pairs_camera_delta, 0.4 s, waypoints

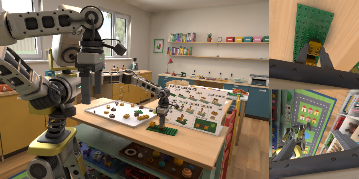R -123 14 532, -4 98 21, -5 21 -98, 110. L 179 229 1181, -4 98 21, -44 18 -88, 31. Base. Camera 514, 4 -98 -21

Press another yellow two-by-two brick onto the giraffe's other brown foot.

R: position x=+1 y=+0 z=+0 | L: position x=+0 y=+9 z=+2 rotation rx=+0.0 ry=+0.0 rz=+0.1 grip=-31
